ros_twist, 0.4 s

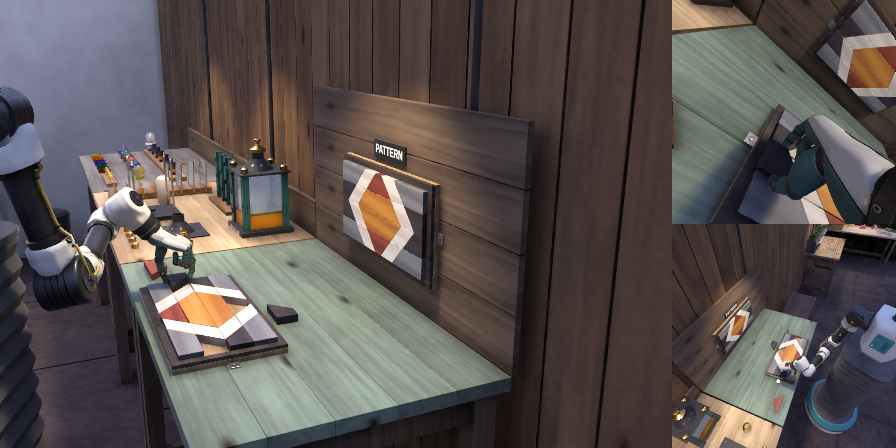R 391 -394 52, 0 -3 -100, 38 -93 3, 29, tips 15 16 124, 15 75 125, 7 45 63, -10 42 56, -22 41 51. Base. Camera -1192 -745 622, 96 -2 -27, -3 -100 -1

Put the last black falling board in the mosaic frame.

twist: {linear: {x: -0.009, y: -0.003, z: -0.005}, angular: {x: 0.00, y: 0.00, z: 0.00}}
gripper: {position: 0.014}
thumb: {thumb_x: 0.000, thumb_y: 0.000, thumb_z: 0.000}
index: {index_x: 0.000, index_y: 0.000, index_z: 0.000}
middle: {middle_x: 0.000, middle_y: 0.000, middle_z: 0.000}
ring: {ring_x: 0.000, ring_y: 0.000, ring_z: 0.000}
little: {little_x: 0.000, little_y: 0.000, little_z: 0.000}
cmd_vel: {linear: {x: 0.000, y: 0.000}, angular: {z: 0.000}}
